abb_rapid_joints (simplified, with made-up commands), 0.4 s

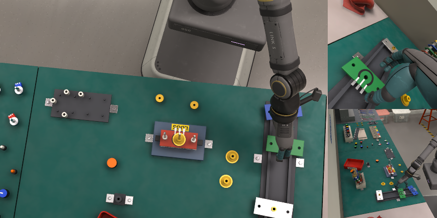R joints -58 15 -21 112 -22 19 48, 446 283 52, -1 9 -100, 98 21 1, 60, tips 12 3 104, 18 75 105, 3 75 105. Torso joints 430. Base. Camera 703 50 1344, -20 -6 -98, -27 96 -1
MoveAbsJ [-58.3,15.5,-21.4,112.2,-22.4,18.7,48.2], v10, fine, tool0;
g_MoveTo 59.7;
Set_thumb [12.3,2.8,104.4];
Set_index [18.0,75.4,105.2];
Set_middle [3.1,74.9,105.4];
Set_torso [429.5];
Set_base [0.0,0.0,0.0];

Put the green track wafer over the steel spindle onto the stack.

MoveAbsJ [-58.9,16.6,-22.1,112.6,-23.2,17.5,49.5], v20, fine, tool0;
g_MoveTo 59.8;
Set_index [18.0,75.3,105.1];
Set_middle [3.2,75.1,105.4];
